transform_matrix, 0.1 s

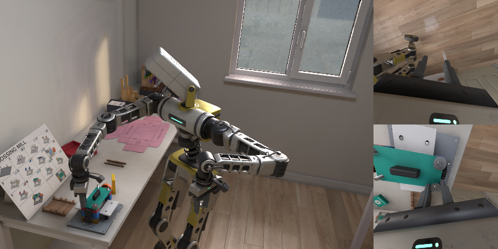R 582 -81 112, -1 0 -100, 60 80 -1, 24. L 330 370 229, 0 -1 -100, 100 0 0, 40. Base. Camera 1121 990 1072, -66 -61 -44, -70 71 6
right matrix: -0.798 0.603 -0.007 0.582 0.603 0.798 -0.005 -0.081 0.003 -0.008 -1.000 0.112; gripper: 0.024
left matrix: -0.002 1.000 -0.002 0.330 1.000 0.002 -0.015 0.370 -0.015 -0.002 -1.000 0.229; gripper: 0.040
base: 0.000 0.000 0.000

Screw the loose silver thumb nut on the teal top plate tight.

right matrix: -0.438 0.899 -0.008 0.582 0.899 0.438 -0.010 -0.080 -0.006 -0.011 -1.000 0.112; gripper: 0.013
left matrix: -0.002 1.000 -0.002 0.331 1.000 0.002 -0.015 0.370 -0.015 -0.002 -1.000 0.229
